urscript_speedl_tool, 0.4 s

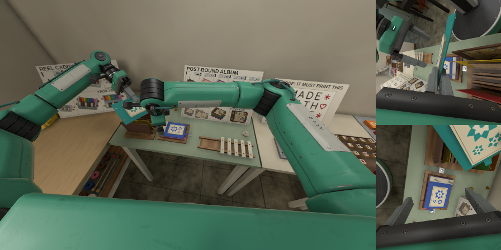R -126 417 371, -12 93 35, -23 -37 90, 110. L -241 371 457, 64 60 -48, -56 79 23, 5. Camera 1390, 0 77 64, 100 0 0

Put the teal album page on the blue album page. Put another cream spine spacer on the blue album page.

speedl(in_tool([0.020, -0.045, -0.092, -0.34, 0.12, -0.42]), a=5) # right
rq_move(0) # right
speedl(in_tool([-0.037, -0.066, 0.119, 0.13, 0.33, 0.49]), a=5) # left
rq_move(255) # left
